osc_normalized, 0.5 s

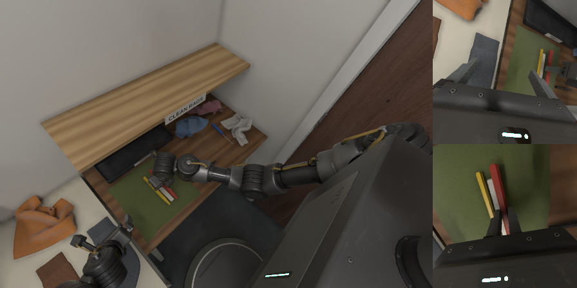R 550 -6 37, 17 0 -99, 0 -100 0, 15. L 493 232 119, 58 -21 -79, 0 -97 26, 110. Camera 224 172 868, 30 -49 -82, -73 -67 13

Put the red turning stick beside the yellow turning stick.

[-0.003, -0.003, -0.071, 0.000, 0.000, 0.000, 1.00, 0.000, 0.000, 0.000, 0.000, 0.000, 0.000, -1.00]
